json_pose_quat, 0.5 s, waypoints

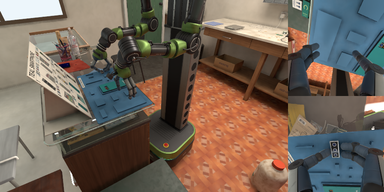R 417 -240 13, 6 -2 -100, -97 24 -6, 22, tips 0 -20 130, 12 19 131, -12 19 131. L 492 112 57, 0 4 -100, 1 -100 -4, 85, tips 0 52 146, 12 -50 146, -12 -50 146. Base. Camera 862 657 501, -54 -60 -59, -73 69 -3
{"right": {"position": [0.417, -0.240, 0.013], "rotation": [0.019, -0.616, 0.787, -0.025], "gripper": 0.022, "thumb": [0.000, -0.020, 0.130], "index": [0.012, 0.019, 0.131], "middle": [-0.012, 0.019, 0.131]}, "left": {"position": [0.492, 0.112, 0.057], "rotation": [0.022, -1.000, -0.004, -0.002], "gripper": 0.085, "thumb": [0.000, 0.052, 0.146], "index": [0.012, -0.050, 0.146], "middle": [-0.012, -0.050, 0.146]}, "base": [0.000, 0.000, 0.000]}

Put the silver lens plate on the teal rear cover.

{"right": {"position": [0.418, -0.241, 0.013], "gripper": 0.023, "index": [0.012, 0.019, 0.130]}, "left": {"position": [0.525, 0.248, 0.057], "rotation": [0.002, -0.979, -0.202, 0.000], "thumb": [0.000, 0.052, 0.145]}}
